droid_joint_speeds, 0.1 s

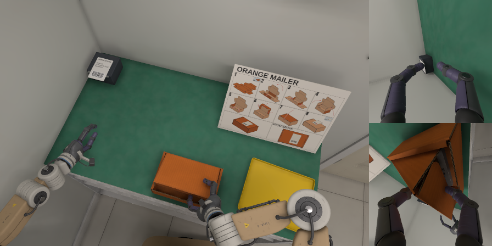R joints 102 5 -108 125 -70 -46 60, 399 -27 912, 61 32 -72, -72 61 -34, 61, tips 0 -39 146, 0 38 147. L joints 40 66 -53 95 -10 -10 70, 582 391 920, 88 -27 -39, -36 16 -92, 26, tips 0 22 146, 0 -21 147. Torso joints 467. Base. Camera 214 6 1896, 41 4 -91, 10 -100 0

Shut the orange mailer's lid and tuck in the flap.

[0.10, 0.46, 0.34, -0.09, 0.47, 0.93, -0.57, 0.62, 0.000, 0.000, 0.000, 0.000, 0.000, 0.000, -0.05, -0.19, 0.07, -0.22, 0.34, -0.58, 0.11, 0.79, 0.000, 0.000, 0.000, 0.000, 0.000, 0.000, -0.010, 0.000, 0.000, 0.00]
